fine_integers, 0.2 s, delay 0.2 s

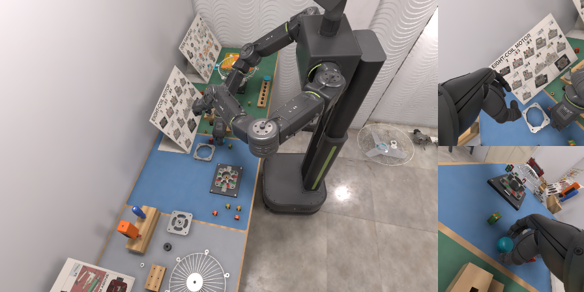R 484 72 23, 0 1 -100, 17 99 1, 41, tips 13 13 105, 20 67 106, 5 66 105, -8 34 56, -18 33 51. L 543 128 310, -3 -14 -99, -97 25 0, 12, tips 14 -22 90, 15 -56 92, 5 -37 62, -8 -34 55, -18 -34 49. Base. Camera 339 868 1127, 12 -56 -82, -99 -7 -9
48406,7196,2327,2647,31274,147,4126,1255,1261,10469,1956,6651,10566,532,6644,10522,-816,3392,5583,-1787,3277,5058,54290,12754,31022,18573,-23922,1371,1169,1405,-2208,9025,1461,-5602,9159,546,-3674,6194,-845,-3374,5545,-1837,-3367,4911,0,0,0

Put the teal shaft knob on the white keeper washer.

48426,7214,1433,2653,31261,154,4156,1260,1246,10455,2005,6653,10564,529,6618,10526,-822,3395,5597,-1761,3281,5084,54304,12732,31018,18579,-23930,1353,1138,1400,-2215,9025,1479,-5622,9137,547,-3676,6205,-846,-3377,5558,-1809,-3393,4864,0,2,4
